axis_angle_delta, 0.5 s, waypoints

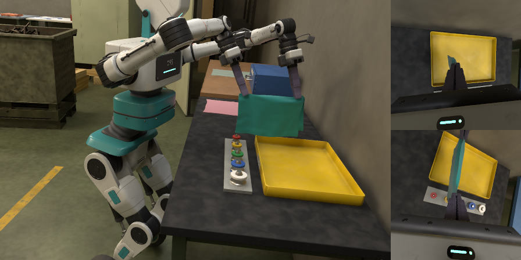R 462 13 250, 47 -2 -88, 44 -86 25, 3. L 642 105 248, 35 -13 -93, 44 -85 29, 2. Base. Camera 785 -1196 567, -36 86 -36, 91 41 7

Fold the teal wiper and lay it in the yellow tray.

right position: 0.0 0.0 0.1; rotation: -0.20 0.00 0.98 0.4; gripper: 0.5
left position: 0.0 0.2 0.0; rotation: -0.24 0.30 0.92 0.3; gripper: 0.1
base: 0.1 0.0 -8.7
